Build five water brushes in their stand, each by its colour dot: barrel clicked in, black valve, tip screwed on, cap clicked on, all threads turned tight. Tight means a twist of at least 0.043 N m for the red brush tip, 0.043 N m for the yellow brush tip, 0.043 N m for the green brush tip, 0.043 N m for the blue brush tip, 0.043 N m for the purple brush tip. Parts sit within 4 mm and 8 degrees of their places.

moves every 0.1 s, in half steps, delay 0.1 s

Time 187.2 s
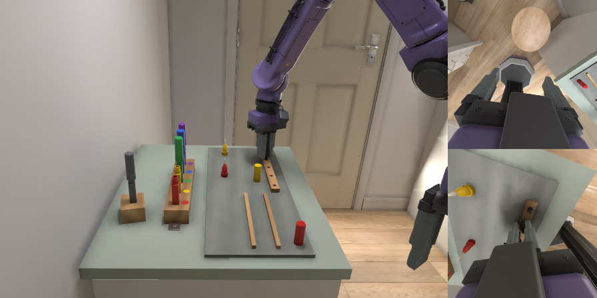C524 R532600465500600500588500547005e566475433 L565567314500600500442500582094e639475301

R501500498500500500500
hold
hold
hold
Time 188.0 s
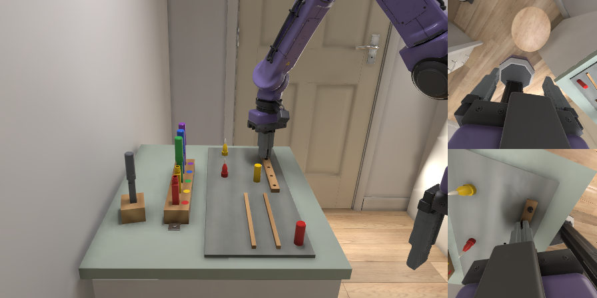C524 R532598465500600500588500547005e566474433 L565567314500600500442500582094e639475301

R459396458500482500500
R435400436500474500500
R418412422500472500500
R410424413500470500500
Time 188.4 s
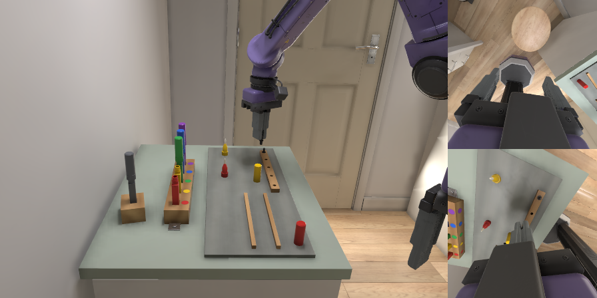C524 R527584460500600500584500554005e573468425 L565567314500600500442500582094e639475301

R406434408500470500500
R404440404500470500500
R401446402498470499500
R398454399498470499500
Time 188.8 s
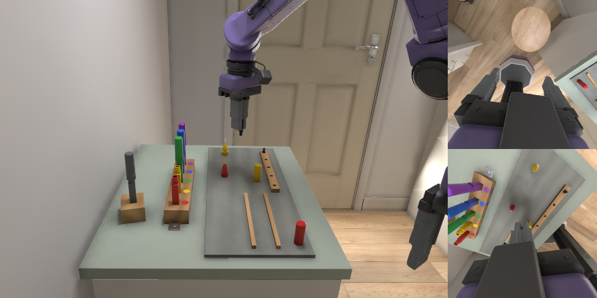C524 R510571444500600501573500569005e573468417 L565567314500600500442500582094e639475301

R395462400500470500500
R395474400499470502500
R396486398499470502500
R399510400499470502500
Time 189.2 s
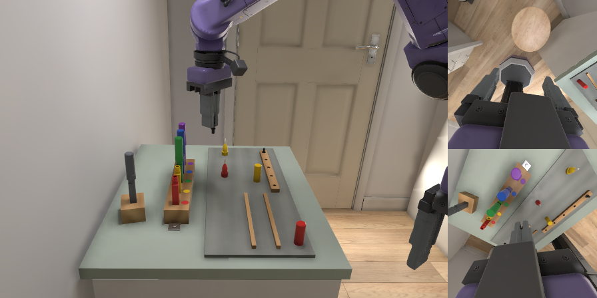C524 R493565428501600501560499580005e568473413 L565567314500600500442500582094e639475301

R406536408499470502500
R427562430499470502500
R451574455499472502500
R476560478499480502500
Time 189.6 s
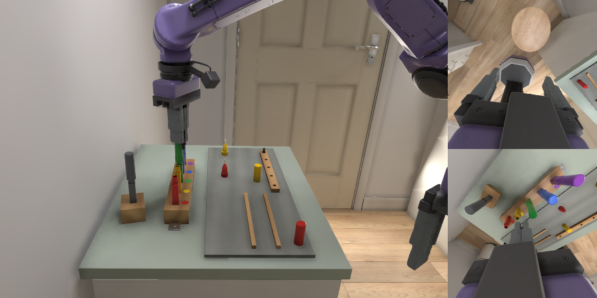C524 R479569414501600501547499588005e557484410 L565567314500600500442500582094e639475301

hold
hold
R502502501
hold
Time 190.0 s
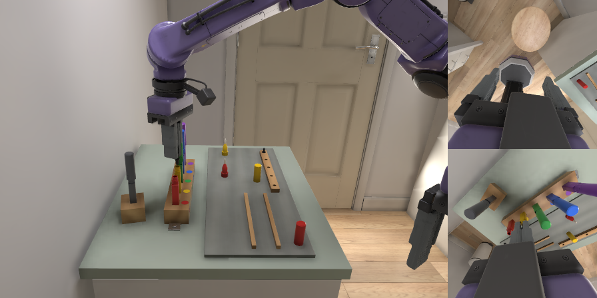C524 R476576412500600500539500592005e554489409 L565567314500600500442500582094e639475301

hold
hold
R502504501
R500508500e497506493
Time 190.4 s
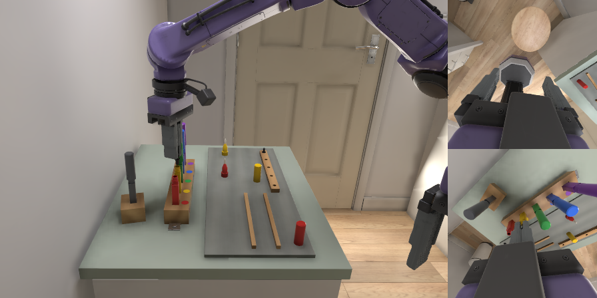C524 R476577412500600500540500592005e553489409 L565567314500600500442500582094e639475301

R499514502e496510492
R499518502
R500520500
R500520500
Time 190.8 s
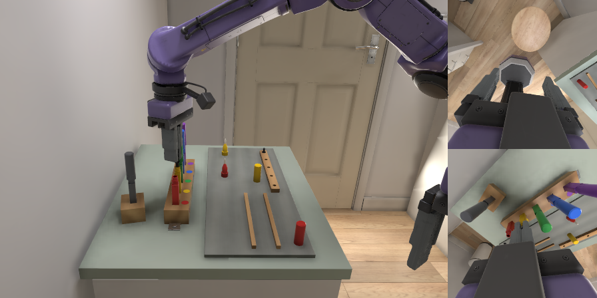C524 R476579412500600500540500592005e553490408 L565567314500600500442500582094e639475301

hold
hold
hold
R500502500500500500512
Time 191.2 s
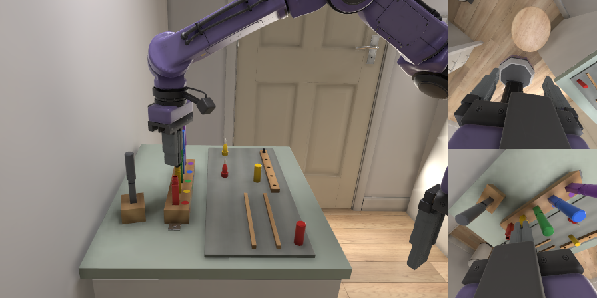C524 R476581412500600500540500592005e552491408 L565567314500600500442500582094e639475301

hold
hold
hold
R503494500
R503472500
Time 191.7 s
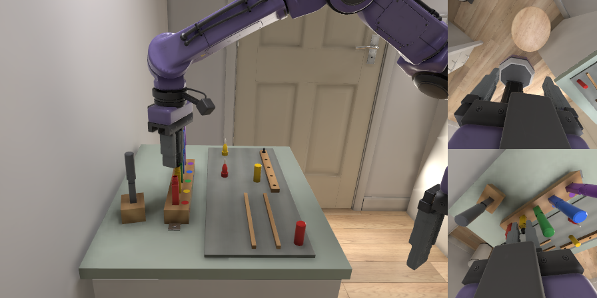C524 R476581412500600500540500592017e552491408 L565567314500600500442500582094e639475301

R502446501500498500500
R505420513500494500500
R514410532500488500510
R528428564500480500500
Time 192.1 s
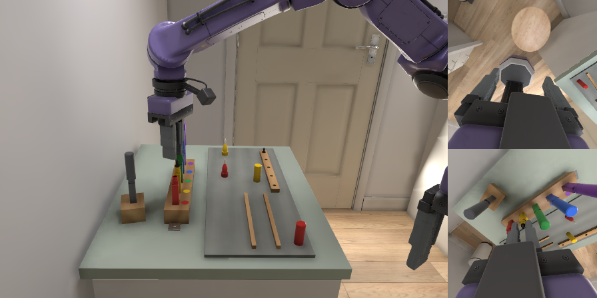C524 R476575412500600500539500592017e554488409 L565567314500600500442500582094e639475301

R542460592500474500500
R550492612500470500500
R554512620500470500500
R553522622501468498500
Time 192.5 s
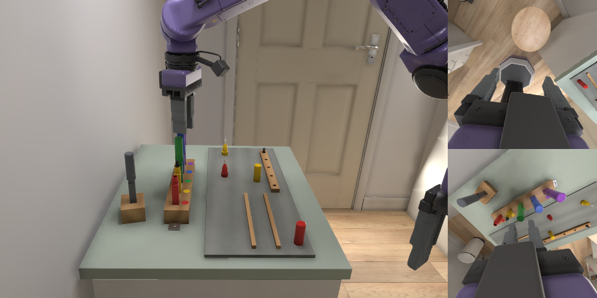C524 R482566425499600500527500596027e560480416 L565567314500600500442500582094e639475301

R554528620501468498500
R552534619501468498500
R552538616500468500500
R552544616500468500500
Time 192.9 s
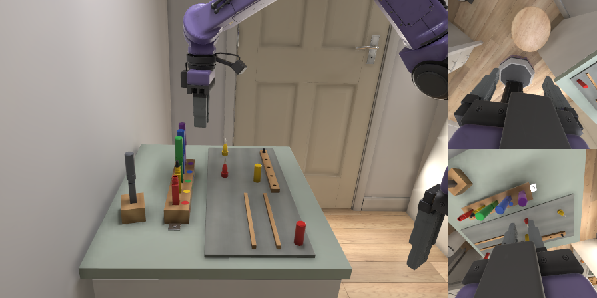C524 R490570444500600500509500600027e563476427 L565567314500600500442500582094e639475301

R552548613500468500500
R549556609501468498500
R545562601501468498500e498520555
R537566583500468500500e488526538
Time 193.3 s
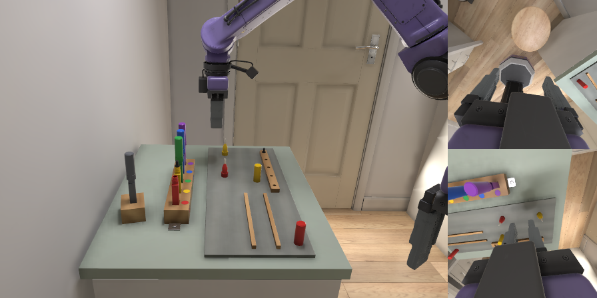C524 R499577463500600499491501600027e566477440 L565567314500600500442500582094e639475301

R527562561500470500500
R516544536502478501500
hold
R504506505
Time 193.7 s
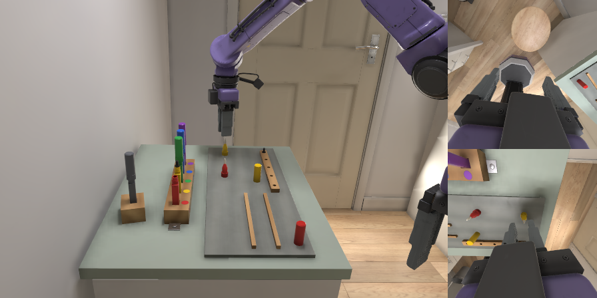C524 R504587474500600499476501597027e564481446 L565567314500600500442500582094e639475301

hold
hold
hold
R498530499
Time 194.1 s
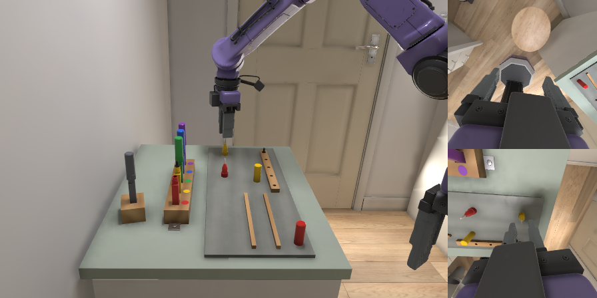C524 R504588475500600500472500596027e564481446 L565567314500600500442500582094e639475301

R498560499500502500500
R500578497
R500572500
R498554499
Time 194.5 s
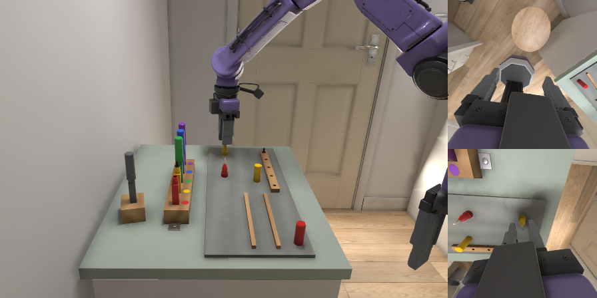C524 R504595475500600500473500596027e561485447 L565567314500600500442500582094e639475301

R501534498
R501518498
hold
hold
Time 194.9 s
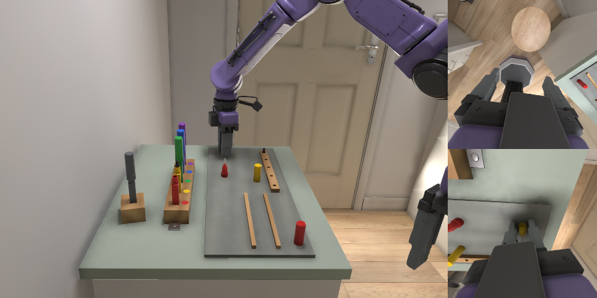C524 R504603475500600500473500596027e558489448 L565567314500600500442500582094e639475301

R500500500500500500474
hold
hold
hold
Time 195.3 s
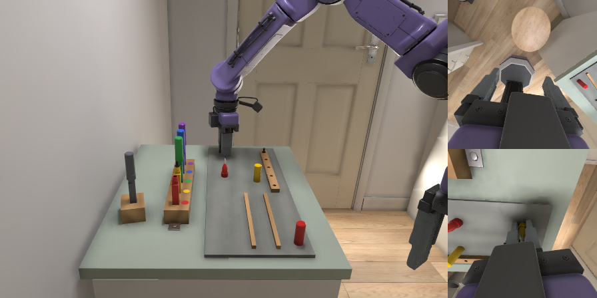C524 R504603475500600500473500596017e558489449 L565567314500600500442500582094e639475301

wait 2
R500472500500496500500
R500444497500492500500
R495408489500484500500
R493388475500480500500
